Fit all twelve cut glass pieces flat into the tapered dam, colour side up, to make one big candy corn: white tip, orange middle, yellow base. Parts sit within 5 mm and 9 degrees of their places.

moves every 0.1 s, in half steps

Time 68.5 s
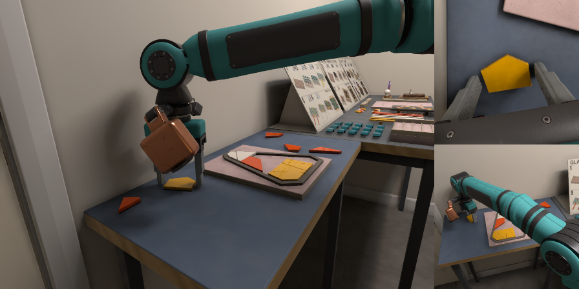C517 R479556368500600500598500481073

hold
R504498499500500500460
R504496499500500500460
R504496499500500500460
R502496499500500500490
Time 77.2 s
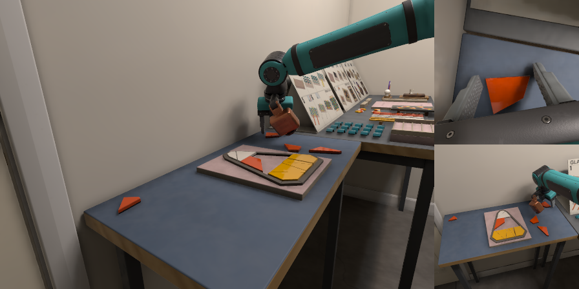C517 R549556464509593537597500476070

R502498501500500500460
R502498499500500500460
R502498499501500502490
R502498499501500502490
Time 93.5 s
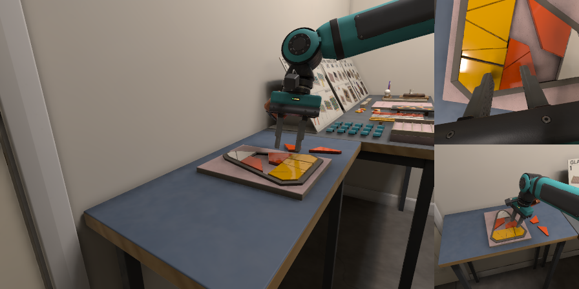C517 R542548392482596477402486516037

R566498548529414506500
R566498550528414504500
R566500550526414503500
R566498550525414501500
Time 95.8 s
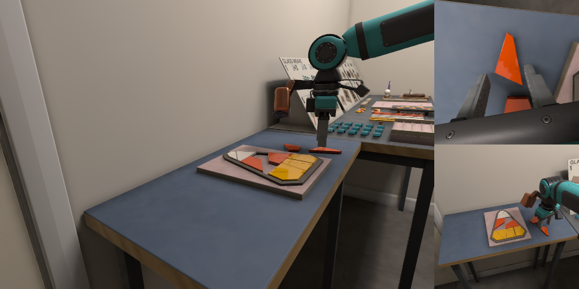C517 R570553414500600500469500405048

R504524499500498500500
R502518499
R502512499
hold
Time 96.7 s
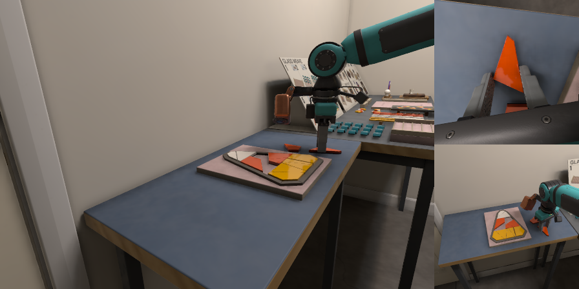C517 R570556414500600500469500405036

hold
R502498499
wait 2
R502480499
R499464498500502500500
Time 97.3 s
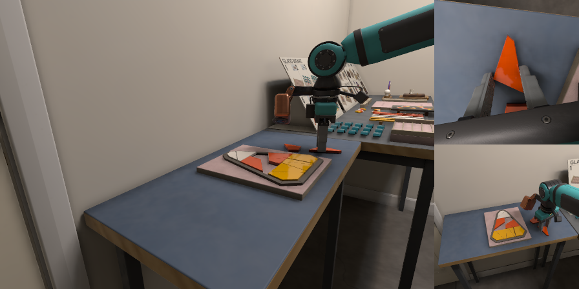C517 R570555414500600500469500405035

R488450489500512500500
R475452478500524500500
R456464461500544500500
R437476447500560500500
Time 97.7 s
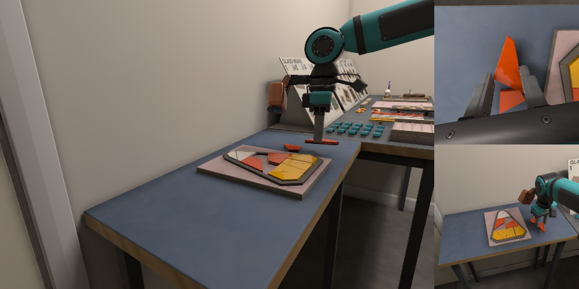C517 R565548410500600500455500411035

R423486434501574502500
R415492427501580502500
R412496423501584502500
R410498424500584500500
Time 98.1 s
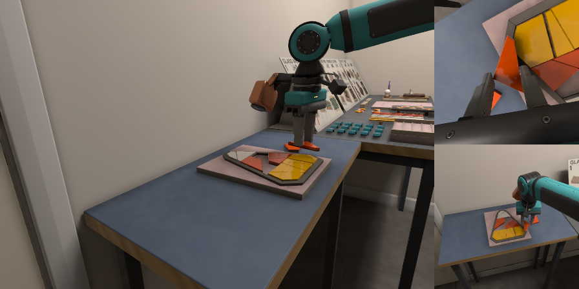C517 R551547398500600501420501441035

R410498424500586500500
R410498426501584502500
R418498430501580502500
R428500437499570502500
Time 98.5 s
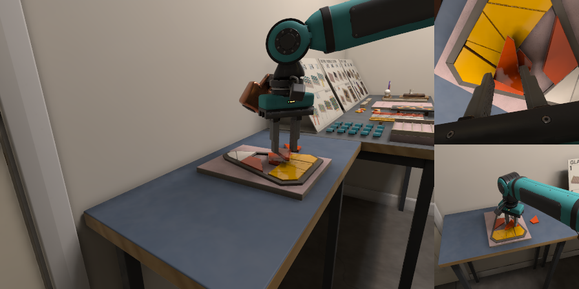C517 R538547388500600501402501479035

R445504451498556501500
R459508464498540501500
R475508478500526500500
R488508487
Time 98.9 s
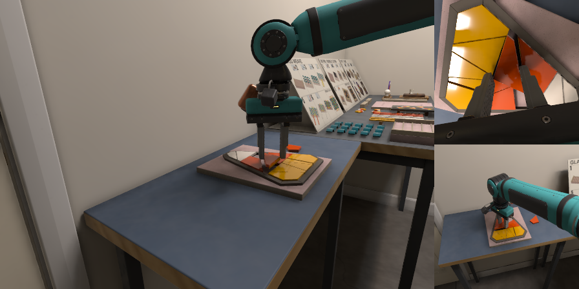C517 R529549380501600501400500508035

hold
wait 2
R502498501
R502500501
R502502501
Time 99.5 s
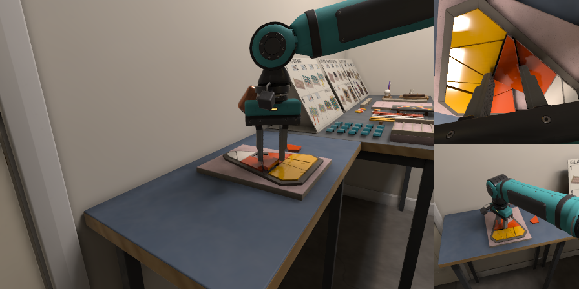C517 R528550380500600501400500509035

R502506499
R504508499
R502510499
R501506498499502502500
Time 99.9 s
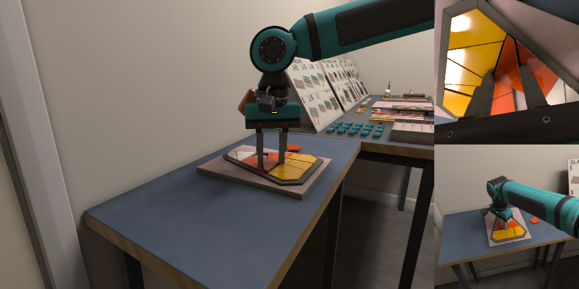C517 R529552380500600501400500509035

hold
hold
R502496499500500500500
R502496499
hold
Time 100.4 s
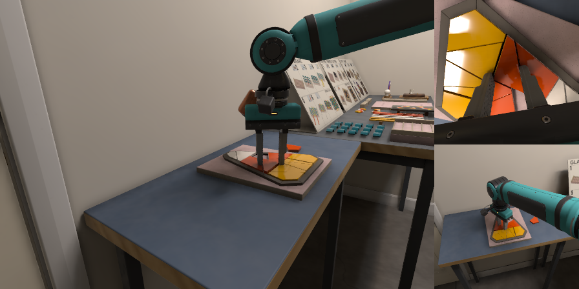C517 R528552380500600500400500509035

hold
R502496499500500500510
R502496499500500500506
hold
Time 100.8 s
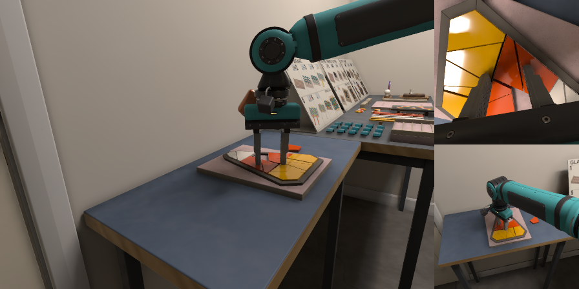C517 R528552380500600500400500509041

hold
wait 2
R504484501500500500512
R505474503
R513472515
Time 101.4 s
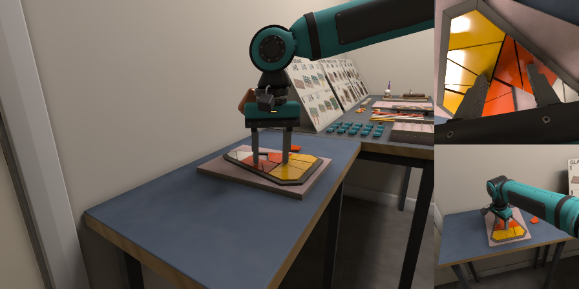C517 R528550380500600500400500509053

R523482531500498500500
R537492556
R549496578
R561498597500496500500
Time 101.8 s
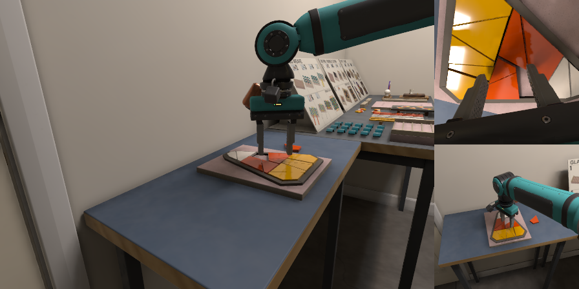C517 R533548387500600500400500509053

R567498606
R570496609501496502500
R570496609501496502500
R566498602502496499500
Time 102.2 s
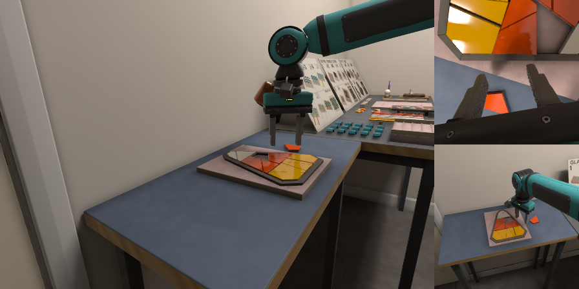C517 R544548405499600500400499506053

R559500591502496499500
R545504572
R534508553
R521510531
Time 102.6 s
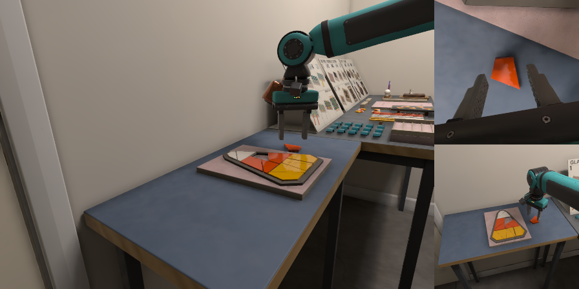C517 R552549419500600500400500505053

R513510517
hold
hold
hold
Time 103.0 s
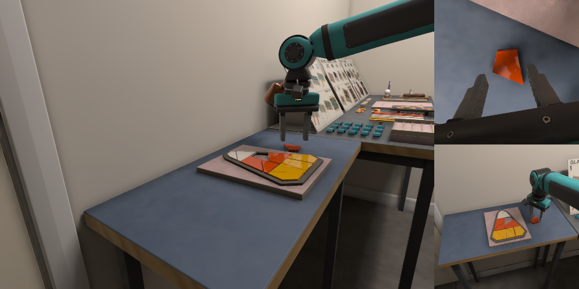C517 R553551421500600500400500505053

R502496499500498500500
hold
hold
hold
R504508501500502500500
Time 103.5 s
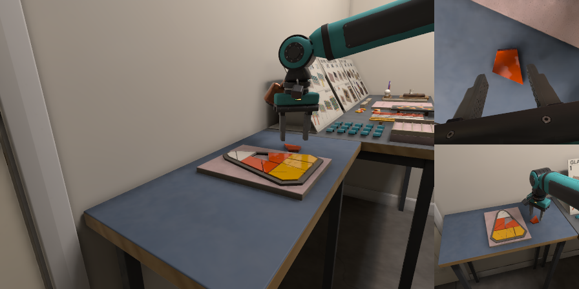C517 R553551421500600500400500504053

R504518501
R504526501
R504524499
R504518499
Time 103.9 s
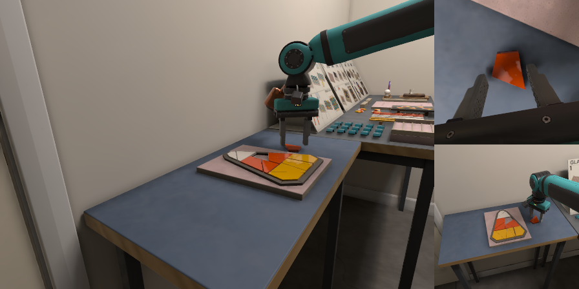C517 R554554421500600500400500505053

R504512499
R502506499
hold
hold
hold
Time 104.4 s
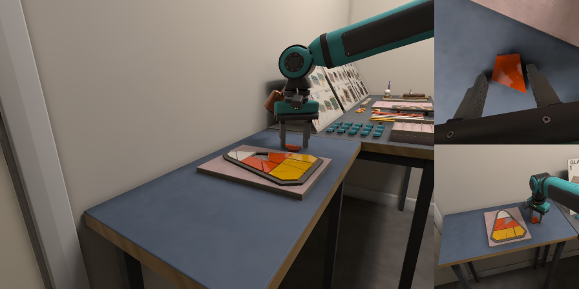C517 R554556421500600500400500505053

R502496499500500500460
R502496499500500500460
R502496499500500500460
R502498499500500500490
R502498499500500500490
R502498499500500500490
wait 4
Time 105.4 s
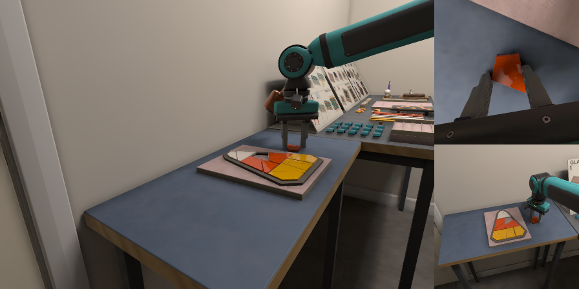C517 R554556421500600500400500505041

R502480499
R502462499500498500500
R499450496500486500500
R493452491500472500500
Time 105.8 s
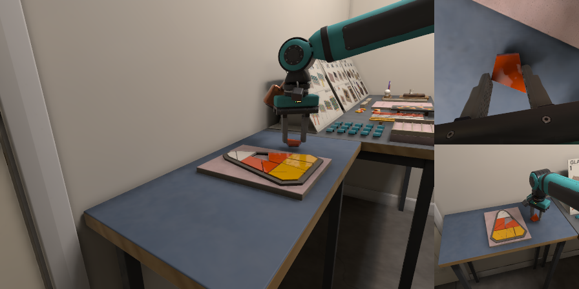C517 R554552421500600500400500503041

R485464483500450500500
R479474477500432500500
R473486472500416500500
R471492471501406502500
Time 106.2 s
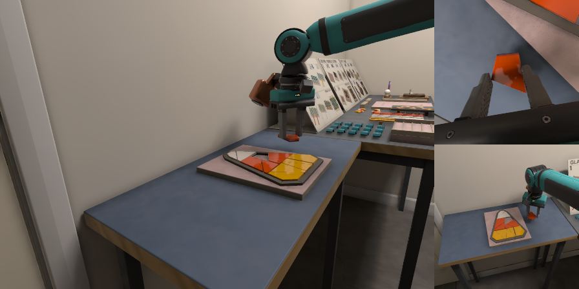C517 R549547417501600501407501462041

R468496469501402502500
R468498469498400501500
R468498469498400501500
R468498469498400501500
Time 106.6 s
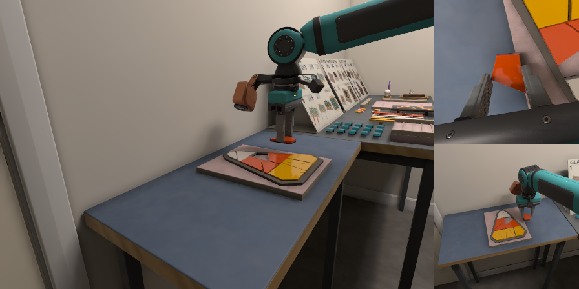C517 R544548412500600501443501418041

R468496468500400500500
R470496469500400500500
R468498469500400500500
R468498469498400501500
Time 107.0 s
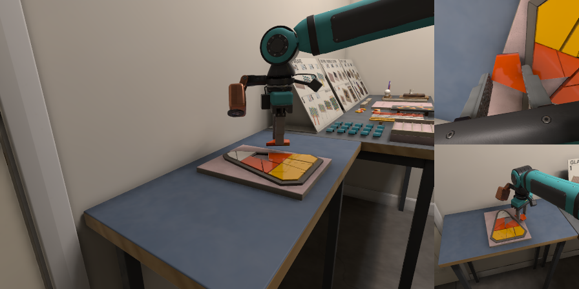C517 R538547407500600501498501400041

R468498469498402501500
R468496468498400501500
R468496468498400501500
R468496469498400501500
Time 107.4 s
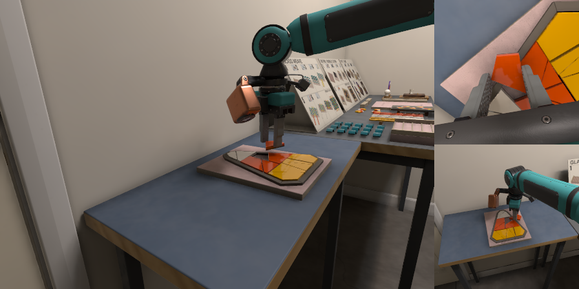C517 R532547402500600500553500415041

R470498469498400501500
R470498469500402500500
R471498471500408500500
R474500474500418500500
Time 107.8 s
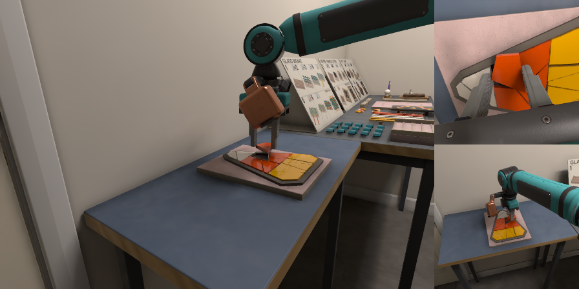C517 R527548397500600500590500457041

R479504479498436501500
R487508485498454501500
R493508491500472500500
R499508496500486500500
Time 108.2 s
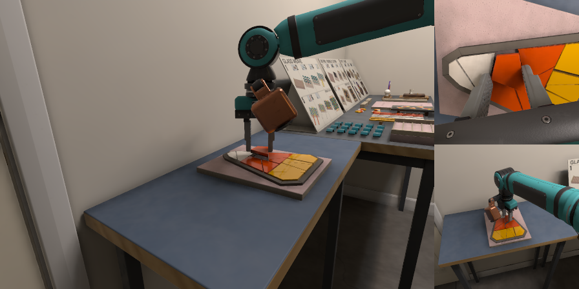C517 R524549394500600499598500482041

hold
R502502499500498500500
hold
hold
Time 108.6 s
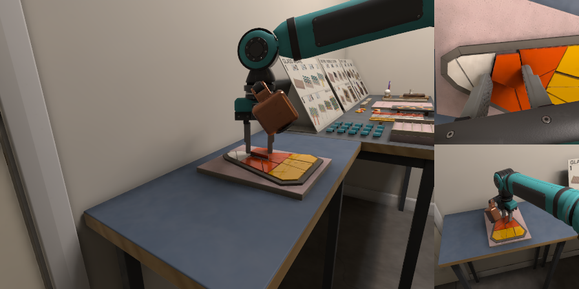C517 R524550394500600500599500484041

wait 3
R502498499499500502500
R502502499
R504506499
R504508499
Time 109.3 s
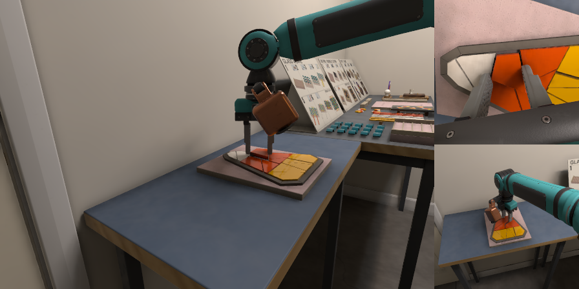C517 R524551394499600499599501484041

hold
hold
hold
R502498501500500500510
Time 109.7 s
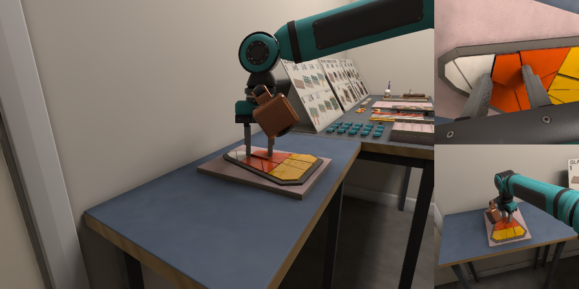C517 R524552394499600499599501484041

R502498501500500500506
hold
hold
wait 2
R502482499
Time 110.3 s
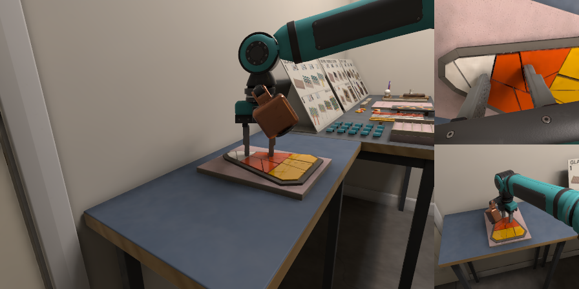C517 R524552394499600499599501484047

R505464496
R520444482502500508500
R538434466504500513500
R556422449506500521500
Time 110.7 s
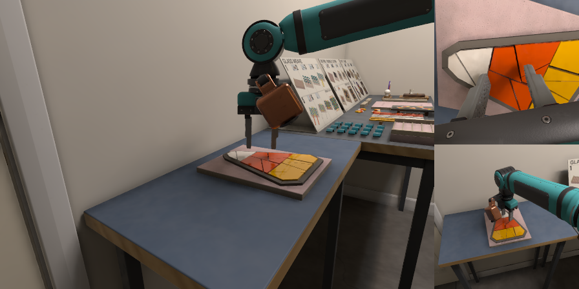C517 R526545392496600500599504484047

R567416437507500525500
R570416432506500529500
R570422432506500529500
R564434440505500526500
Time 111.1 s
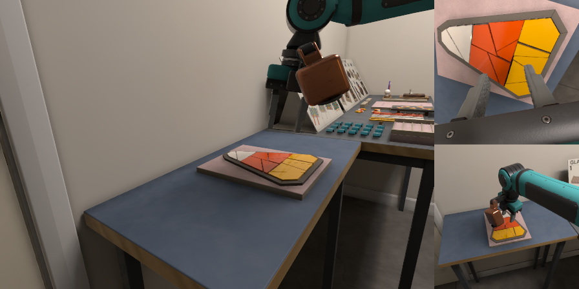C517 R537532382481598504597519484047

R556446449504500522500
R541462461502500516500
R532474472501500512500
hold
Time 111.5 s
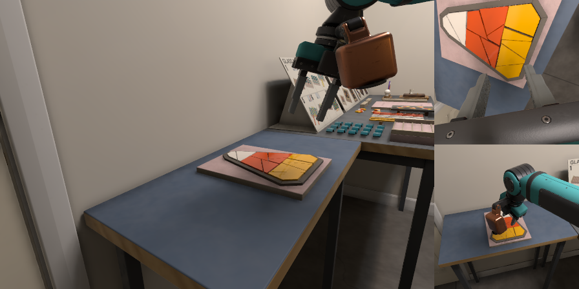C517 R545525374471595506594530485047

R510494493
hold
hold
R502496499
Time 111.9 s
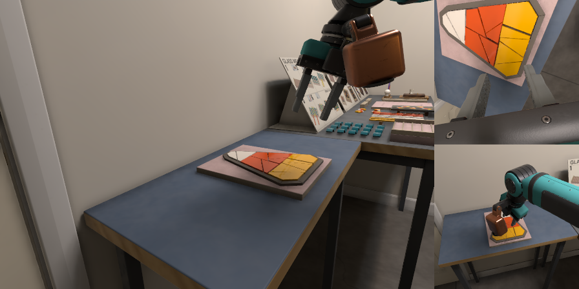C517 R546524373470595506594531485047

hold
hold
hold
hold
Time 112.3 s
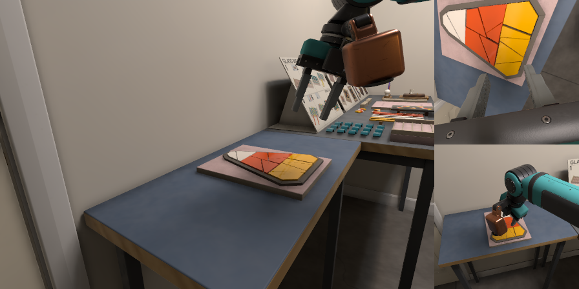C517 R545524373470595506594531485047

hold
hold
hold
hold
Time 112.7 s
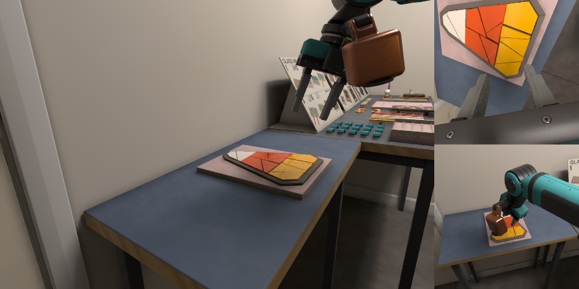C517 R545524373470595506594531485047

done
